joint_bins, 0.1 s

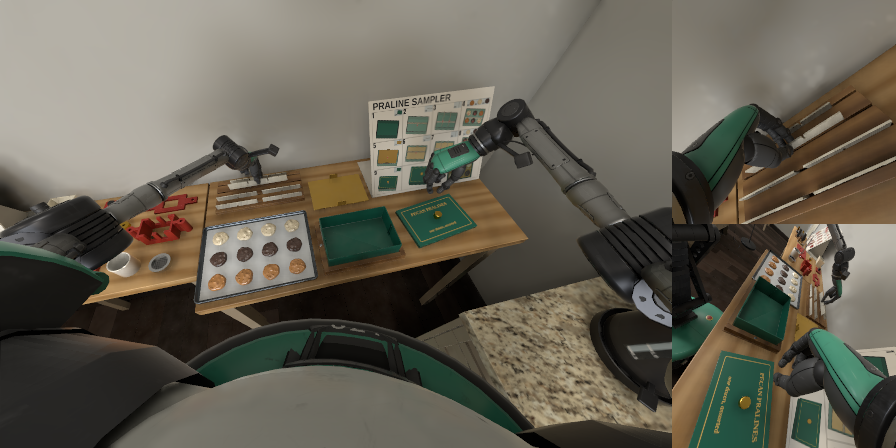R joints 58 30 -49 52 91 -89 -88, 535 -204 148, -1 0 -100, -18 98 0, 2, tips 15 34 124, 16 59 125, 6 43 74, -10 40 66, -22 39 60. L joints 44 43 -56 67 32 -51 51, 597 358 52, -1 0 -100, -93 -36 1, 0, tips 15 -40 124, 24 -54 125, 6 -54 126, -10 -40 65, -21 -39 59. Torso joints 422. Base. Head 8 56. Camera 73 10 610, 55 8 -83, 14 -99 0

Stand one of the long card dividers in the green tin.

128 128 128 128 128 128 128 6 128 128 128 128 128 128 128 128 128 128 128 128 128 128 128 131 133 124 145 128 117 137 0 128 128 128 128 129 128 128 129 128 128 128 127 128 128 127 127 128 128 128 128 128
